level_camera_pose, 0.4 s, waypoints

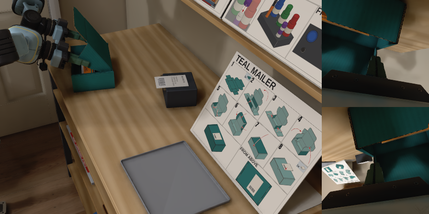R -275 730 1281, 89 44 15, -15 -3 99, 2. L -317 729 1484, 87 43 23, -28 5 96, 2. Base. Camera 1667, 0 59 81, 100 0 0
R431683570589544515485497599002 L421682621587543523472505596002 B500500500

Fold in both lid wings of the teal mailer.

R431684568589539522475502597001 L420684623591538519481497598000
